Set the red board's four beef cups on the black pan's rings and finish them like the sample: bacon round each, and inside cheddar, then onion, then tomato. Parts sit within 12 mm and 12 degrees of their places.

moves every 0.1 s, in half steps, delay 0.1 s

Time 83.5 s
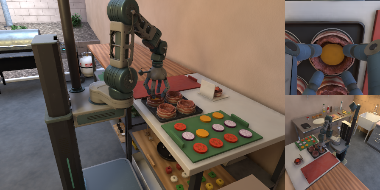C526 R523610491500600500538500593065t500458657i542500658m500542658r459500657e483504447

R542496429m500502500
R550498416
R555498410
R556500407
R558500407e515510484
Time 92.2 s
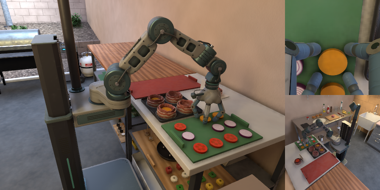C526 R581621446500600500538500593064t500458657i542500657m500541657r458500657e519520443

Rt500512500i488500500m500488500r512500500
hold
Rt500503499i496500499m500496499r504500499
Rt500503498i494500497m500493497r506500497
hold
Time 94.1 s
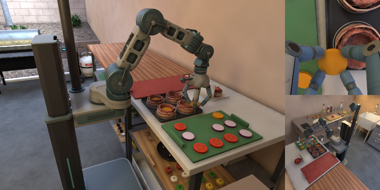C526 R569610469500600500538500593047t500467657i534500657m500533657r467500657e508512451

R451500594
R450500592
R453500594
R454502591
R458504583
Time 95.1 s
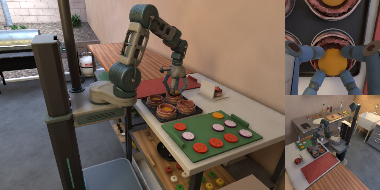C526 R551612503500600500538500593047t500467657i534500657m500533657r467500657e504509464

hold
Rt500503499i494500498m500493498r506500498
Rt500501499i498500499m500498499r502500499
R500502500t500499500i501500500m500501500r499500500
Rt500497500i503500500m500503500r497500500
Rt500495500i505500500m500505500r495500500
R500494500t500489500i511500500m500511500r489500500
R503486497i509500500m500509500
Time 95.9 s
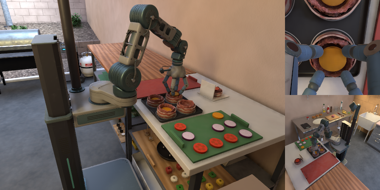C526 R551612503500600500538500593056t500463657i538500657m500537657r463500657e504509464

R520486480t500494501
R540490458
R560496436e519514476
R573498425
R578500416
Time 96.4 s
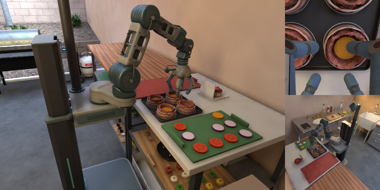C526 R561609493500600500538500593072t500455658i546500657m500545657r455500657e508511460

R581500418
R581500418
R578500416
R579500418
R579502418
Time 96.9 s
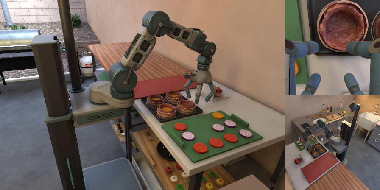C526 R582609471499600500538500593072t500455658i546500657m500545657r455500657e520517454

R576510422
R570520430
R549532453
R525536476
R507524491
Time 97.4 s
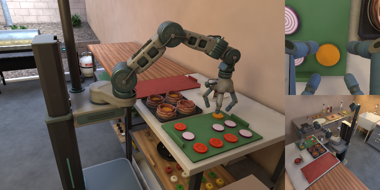C526 R599614454499600500538500593072t500455658i546500657m500545657r455500657e532526450

hold
hold
R501500502
R501502502t500501500
R500514500t500504499i495500499m500495499r505500499e501510496
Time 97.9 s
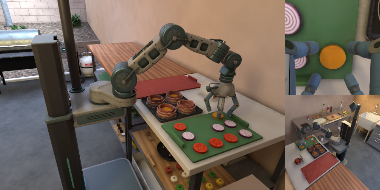C526 R600617454500600500538500593072t500455658i546500657m500545657r455500657e532526450

R500526500t500503500i497500500m500497500r503500500
R499528498t500503499i496500499m500495499r504500499
R501518502t500500501i501500501m500501501r499500501
R498508501i500500501m500501501r500500501
R500502500
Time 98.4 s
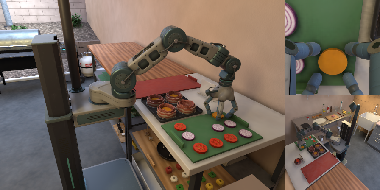C526 R600621454500600500538500593065t500458657i543500657m500542657r457500657e533529449

Rt500499500
hold
Rt500506500i494500500m500494500r506500500
Rt500512500i488500500m500488500r512500500
Rt500512500i487500500m500488500r512500500
Rt500503499i495500499m500495499r505500499
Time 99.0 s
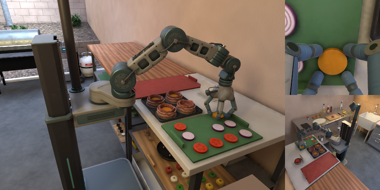C526 R600621454500600500538500593049t500467658i535500658m500535658r466500658e534529449

Rt500504498i493500497m500493497r506500497
Rr506500497
Rr505500498
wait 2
R500488500t500505499i492500498m500491498r507500498
R496470501t500505498m500491497
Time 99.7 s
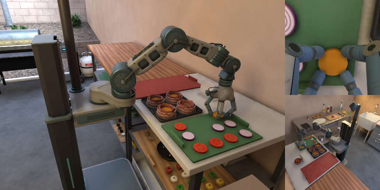C526 R600621454500600500538500593048t500467657i534500657m500534657r467500657e533529449

R481450511i491500497
R459442523r508500498
R434456536
R417478547
R411492554
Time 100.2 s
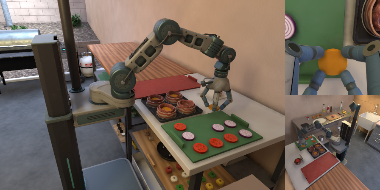C526 R590610459500600500538500593047t500467657i534500657m500534657r467500657e521518450

R409498554
R412502551
R419504546
R439506537
R460510525
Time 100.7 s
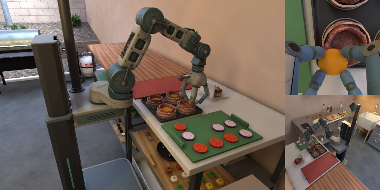C526 R567610472501600500538500593047t500467657i534500657m500534657r467500657e506510452

R479508512
hold
hold
hold
R502502499t500504499i494500498m500493498r506500498
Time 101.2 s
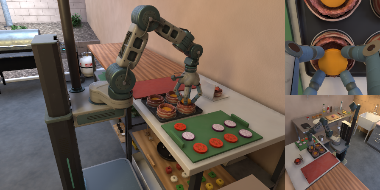C526 R563612474500600500538500593047t500467657i534500657m500534657r467500657e505510453

Rt500501499i498500499m500498499r502500499
R500502500t500499500i501500500m500501500r499500500
Rt500497500i503500500m500503500r497500500
R500494500t500495500i505500500m500505500r495500500
R499486496t500489500i511500500m500511500r488500500
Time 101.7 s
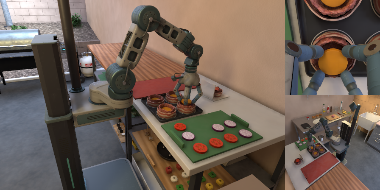C526 R563612474500600500538500593054t500464657i537500657m500537657r465500657e505510453

R496486476i509500500m500509500r490500500
R490490448t500494501
R486496420e473500461
R482498404
R482498396
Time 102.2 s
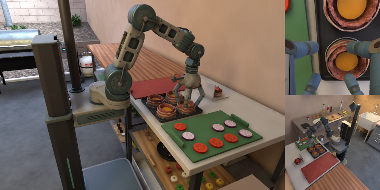C526 R561609459500600500538500593072t500455658i546500657m500545657r455500657e499509445

R482500396
R481500394
R479500395
R481500394
R482502396
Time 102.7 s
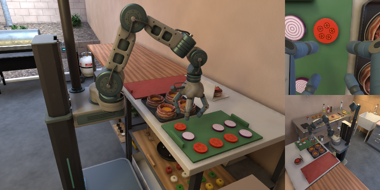C526 R556609431500600500538500593072t500455658i546500657m500545657r455500657e493509435

R482512402
R483522412
R489530440
R495534470
R498524490
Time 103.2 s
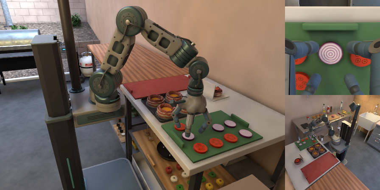C526 R553615412500600500538500593072t500455658i546500657m500545657r455500657e494511427

hold
hold
hold
hold
hold
R501514502t500502500i498500500m500498500r502500500
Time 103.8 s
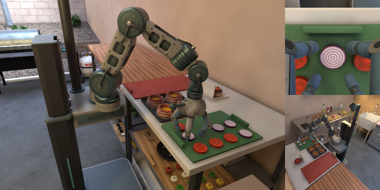C526 R553616412500600500538500593072t500455658i546500657m500545657r455500657e494511427

R501528502t500505499i493500499m500493499r507500499
R500528500t500502500i499500500m500498500r502500500e508512493
R499518498t500505499i494500499m500494499r506500499
Rt500499501i501500501m500501501r499500501
hold
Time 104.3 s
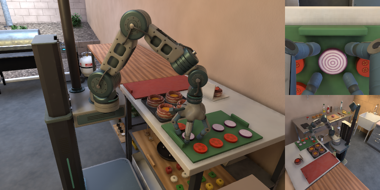C526 R552621412500600500538500593062t500459657i541500657m500541657r460500657e496513426

Ri502500501
Rt500498500
Rt500506500i494500500m500495500r506500500
Rt500512500i488500500m500488500r512500500
Ri488500500
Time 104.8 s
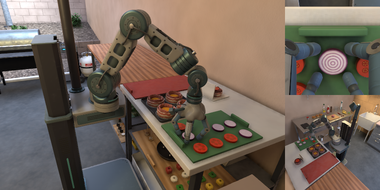C526 R553621412500600500538500593055t500463658i538500658m500538658r463500658e496513426

Rt500503499i495500499m500495499r505500499
R499504503t500504498i493500497m500493497r506500497
hold
Ri494500498
hold
R500502500t500503499r505500499
